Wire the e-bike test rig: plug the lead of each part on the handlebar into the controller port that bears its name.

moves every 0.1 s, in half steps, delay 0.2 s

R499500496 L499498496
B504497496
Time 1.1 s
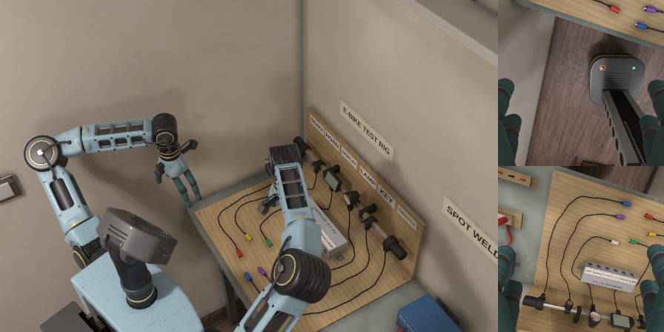C546 R506799494500600500429500571112t519434631i519566631m481566631r481434631e511749418 L430811538500600500570500429112t519566631i519434631m481434631r481566631e355757521

B515491485
R505500498 B528483472
B538477463
B540474461
B536477465
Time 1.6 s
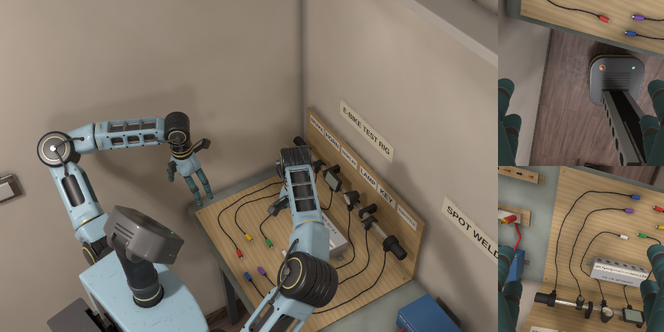C546 R521798490501600500434500575112t519434631i519566631m481566631r481434631e522749413 L448810538501600500565500424112t519566631i519434631m481434631r481566631e374757527

B524485476
hold
L475496497
hold
hold
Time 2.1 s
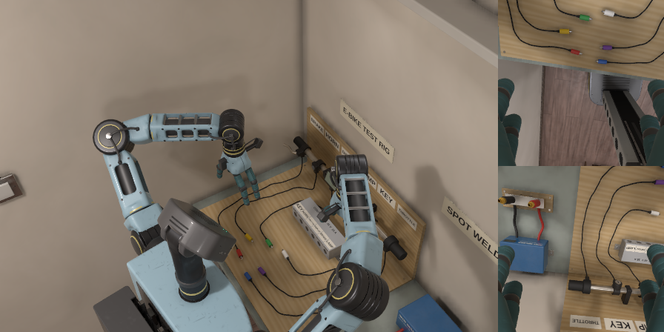C546 R540799485500600500440500580112t519434631i519566631m481566631r481434631e533749408 L470810538500600500560500420112t519566631i519434631m481434631r481566631e393758532

hold
hold
hold
hold
hold
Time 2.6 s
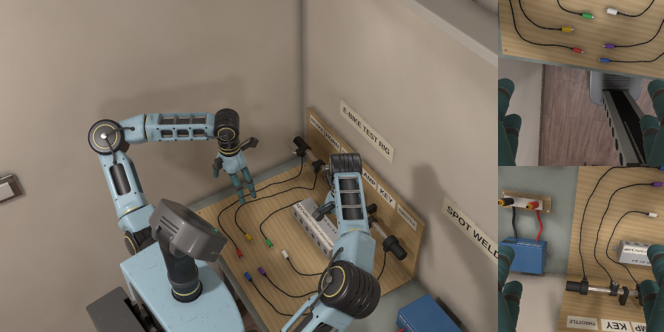C546 R540799485500600500440500580112t519434631i519566631m481566631r481434631e533749409 L471811539500600500560500420112t519566631i519434631m481434631r481566631e393757533

hold
hold
hold
hold
L499500496499498497500
